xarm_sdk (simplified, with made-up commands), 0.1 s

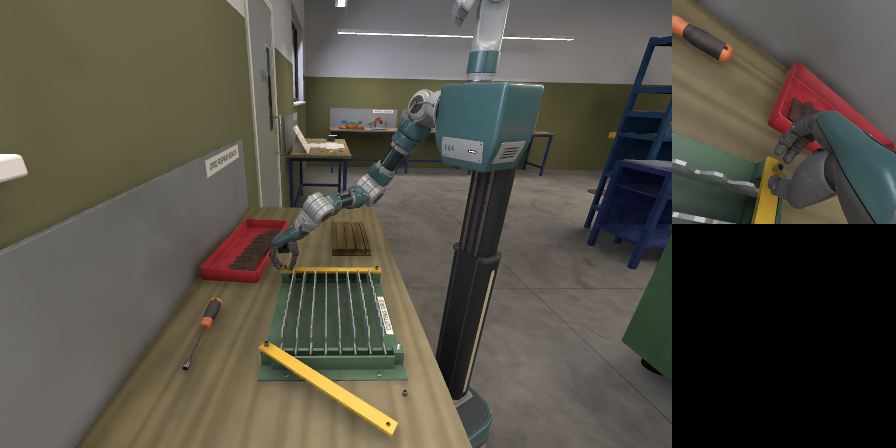R 537 -230 60, -1 -2 -100, 77 -63 1, 23, tips 15 29 125, 24 68 125, 6 66 126, -10 41 62, -22 39 57. Base. Camera 841 584 553, -47 -79 -38, -86 51 2
arm.set_servo_cartesian([537.3, -230.4, 59.8, 179.6, 1.3, 50.6])
arm.set_gripper_position(202)
arm.move_thumb(14.7, 29.0, 124.6)
arm.move_index(23.7, 68.0, 125.2)
arm.move_middle(6.4, 65.7, 125.8)
arm.move_ring(-10.1, 41.4, 62.2)
arm.move_little(-21.5, 39.4, 57.2)
base.move(0.0, 0.0, 0.0)

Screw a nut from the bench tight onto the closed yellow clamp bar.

arm.set_servo_cartesian([536.6, -230.1, 60.2, 180.1, 1.1, 76.6])
arm.set_gripper_position(190)
arm.move_thumb(14.2, 28.4, 124.6)
arm.move_index(23.8, 65.5, 125.8)
arm.move_middle(6.4, 65.0, 126.0)
arm.move_ring(-10.2, 41.5, 63.7)
arm.move_little(-21.4, 39.3, 58.6)
base.move(0.1, 0.0, 0.0)
